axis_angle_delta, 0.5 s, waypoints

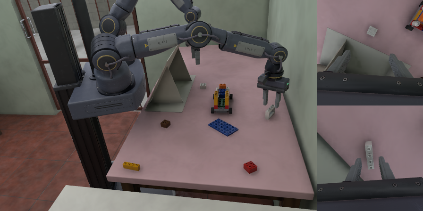R 691 -221 802, 0 0 -100, -66 75 0, 37. L 452 140 912, 0 0 -100, 0 -100 0, 86. Base. Camera 213 -1149 1417, 1 87 -50, 99 -9 -14

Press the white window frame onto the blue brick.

right position: 0.0 -0.2 -2.4; rotation: 0.11 -0.15 0.98 0.5
left position: 0.0 0.0 0.0; rotation: 0.67 -0.50 -0.54 0.2
base: 0.0 0.0 0.1
